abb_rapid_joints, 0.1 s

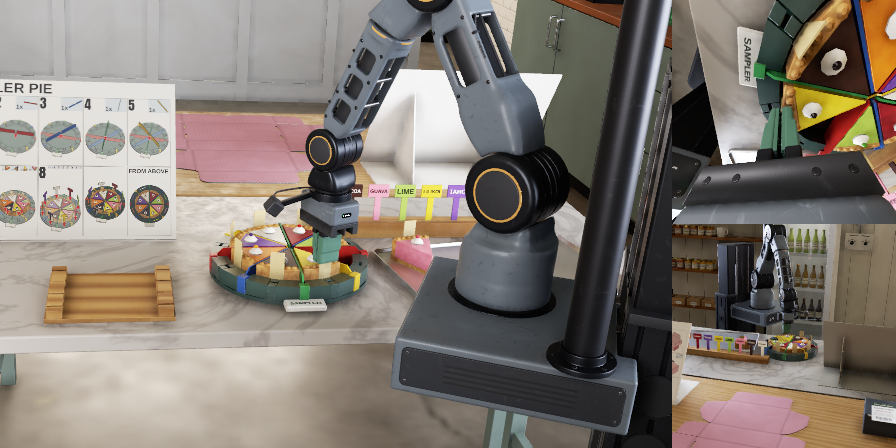R joints 25 24 131 0 24 -74, 363 -139 78, 0 0 -100, 77 -64 0, 1. Torso joints 524. Base. Camera 0 1353 721, 21 -91 -36, -96 -26 8
MoveAbsJ [24.5,24.4,131.4,-0.2,24.1,-74.4], vmax, fine, tool0;
g_MoveTo 1.4;
Set_torso [524.1];
Set_base [0.0,0.0,0.0];

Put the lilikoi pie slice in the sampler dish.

MoveAbsJ [24.6,24.9,131.2,-0.2,23.8,-74.4], vmax, fine, tool0;
g_MoveTo 16.4;
